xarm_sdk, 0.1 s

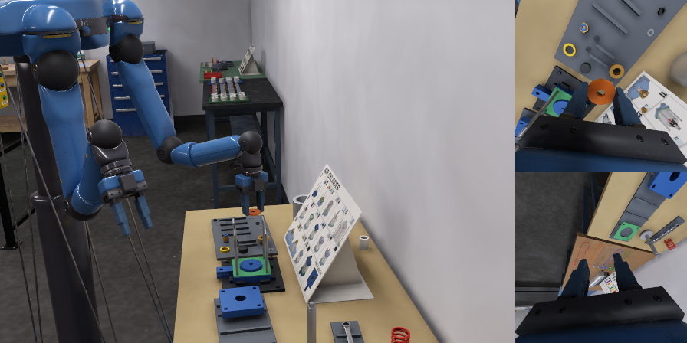R 382 -471 332, 40 -33 -86, 64 77 0, 43. L 523 86 151, 0 0 -100, 73 69 0, 45. Base. Camera 903 -1527 843, -21 92 -32, 98 21 -3
right.set_servo_cartesian([382.5, -470.7, 331.8, 179.7, 30.9, 140.0])
right.set_gripper_position(392)
left.set_servo_cartesian([523.4, 85.6, 150.7, 179.8, 0.0, 133.5])
left.set_gripper_position(404)
base.move(0.0, 0.0, 0.0)

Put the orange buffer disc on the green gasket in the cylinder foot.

right.set_servo_cartesian([382.3, -470.6, 332.0, 179.7, 30.9, 140.0])
left.set_servo_cartesian([529.9, 42.6, 177.4, 179.8, 0.0, 126.5])
left.set_gripper_position(274)
base.move(-0.1, 0.0, 0.0)
